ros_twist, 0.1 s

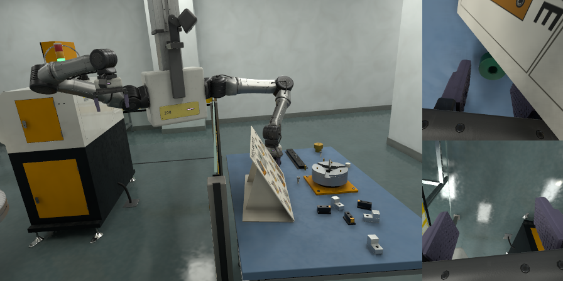R 364 -325 463, 0 0 -100, 0 -100 0, 94. L 310 405 36, 0 0 -100, -36 -93 0, 51. Base. Camera 1503 -335 628, -90 31 -30, 35 93 -9

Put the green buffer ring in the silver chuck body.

right_twist: {linear: {x: 0.000, y: 0.000, z: 0.000}, angular: {x: 0.00, y: 0.00, z: 0.00}}
right_gripper: {position: 0.094}
left_twist: {linear: {x: 0.004, y: -0.003, z: -0.044}, angular: {x: 0.00, y: 0.00, z: 0.00}}
left_gripper: {position: 0.051}
cmd_vel: {linear: {x: 0.000, y: 0.000}, angular: {z: 0.00}}
